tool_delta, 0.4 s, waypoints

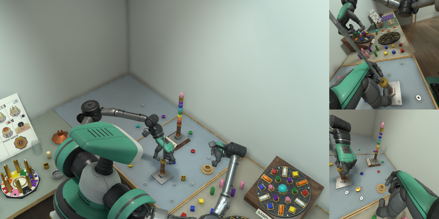R 270 1290 1185, -32 95 1, 3 0 100, 24, tips 17 20 106, 17 74 108, 6 44 74, -10 40 66, -21 40 59. L 41 1390 1244, -14 95 -28, -90 -1 43, 20, tips 16 -22 106, 17 -71 107, 7 -43 72, -10 -40 63, -22 -41 56. Base. Camera 2257, 2 64 77, 100 -4 0

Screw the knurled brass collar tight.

R500500500500500500501t500499500i500500500m500500500r500500499l500500500 L499499501527501416499t500500500i500500500m500500501r500500502l500500501 B500500500
